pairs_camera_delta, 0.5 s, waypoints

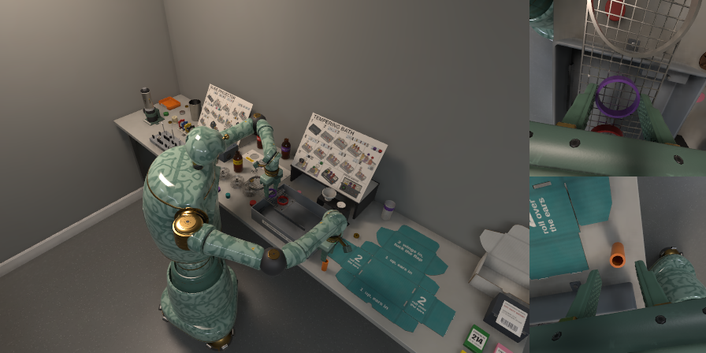R 258 323 1312, 0 75 66, -67 49 -56, 44. L 31 73 1544, 0 75 66, 70 -47 54, 52. Base. Camera 2008, 0 -76 -65

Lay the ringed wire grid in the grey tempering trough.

R: position x=+0 y=+0 z=+0 rotation rx=+0.0 ry=+0.1 rz=-0.1 | L: position x=-1 y=+21 z=-2 rotation rx=-0.2 ry=+0.1 rz=+0.0 grip=-10 | base forward=+0 left=+0 turn_left=+0.0
